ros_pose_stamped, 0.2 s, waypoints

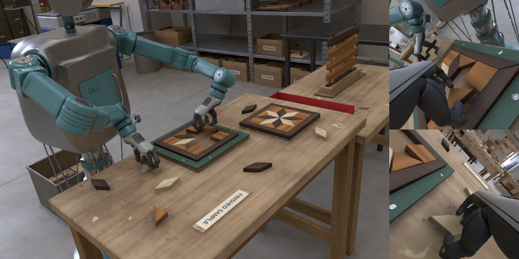R 365 -98 9, 0 0 -100, 96 -28 0, 30, tips 16 16 107, 16 78 108, 6 44 74. L 472 181 40, -1 0 -100, 52 85 0, 21, tips 17 -22 107, 17 -71 108, 6 -44 63. Base. Camera 1086 -1003 687, -44 78 -43, 89 44 -12
right_pose: {position: {x: 0.3650, y: -0.0980, z: 0.0086}, orientation: {x: 0.800, y: 0.600, z: 0.000, w: 0.002}}
right_gripper: {position: 0.0303}
right_thumb: {thumb_x: 0.0155, thumb_y: 0.0157, thumb_z: 0.1070}
right_index: {index_x: 0.0158, index_y: 0.0783, index_z: 0.1079}
right_middle: {middle_x: 0.0064, middle_y: 0.0437, middle_z: 0.0740}
left_pose: {position: {x: 0.4723, y: 0.1811, z: 0.0403}, orientation: {x: -0.270, y: -0.963, z: 0.000, w: 0.003}}
left_gripper: {position: 0.0207}
left_thumb: {thumb_x: 0.0169, thumb_y: -0.0218, thumb_z: 0.1067}
left_index: {index_x: 0.0168, index_y: -0.0707, index_z: 0.1080}
left_middle: {middle_x: 0.0063, middle_y: -0.0443, middle_z: 0.0631}
base: {forward: 0.0000, left: 0.0000, turn_left: 0.000}

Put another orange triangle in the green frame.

right_pose: {position: {x: 0.3650, y: -0.0980, z: 0.0087}, orientation: {x: 0.800, y: 0.600, z: 0.000, w: 0.002}}
right_gripper: {position: 0.0301}
right_thumb: {thumb_x: 0.0154, thumb_y: 0.0155, thumb_z: 0.1069}
right_index: {index_x: 0.0158, index_y: 0.0784, index_z: 0.1079}
right_middle: {middle_x: 0.0064, middle_y: 0.0437, middle_z: 0.0742}
left_pose: {position: {x: 0.4730, y: 0.1818, z: 0.0333}, orientation: {x: -0.257, y: -0.966, z: 0.000, w: 0.003}}
left_gripper: {position: 0.0055}
left_thumb: {thumb_x: 0.0174, thumb_y: -0.0275, thumb_z: 0.1053}
left_index: {index_x: 0.0179, index_y: -0.0638, index_z: 0.1056}
left_middle: {middle_x: 0.0063, middle_y: -0.0444, middle_z: 0.0631}
